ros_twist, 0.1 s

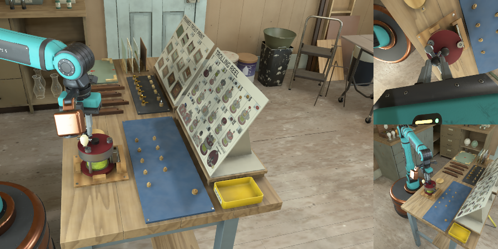R 402 -400 149, 1 0 -100, 80 -60 0, 22. Camera 113 -1252 742, 53 65 -54, 80 -60 6

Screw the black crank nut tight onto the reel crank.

twist: {linear: {x: 0.004, y: 0.000, z: -0.003}, angular: {x: -0.02, y: 0.01, z: -2.14}}
gripper: {position: 0.000}
